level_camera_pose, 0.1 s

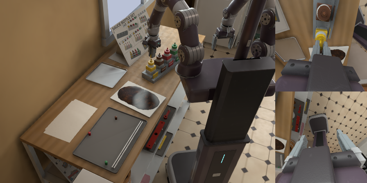R 516 903 1375, 0 100 0, 99 0 12, 94. L 97 985 1404, 0 100 -2, 69 -1 -73, 12. Base. Camera 1165, 0 68 73, 100 0 0
R629726594500600500599500512094 L524746601500600498569499427012 B500500500

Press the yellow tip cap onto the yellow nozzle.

L524746601500600498569499427000
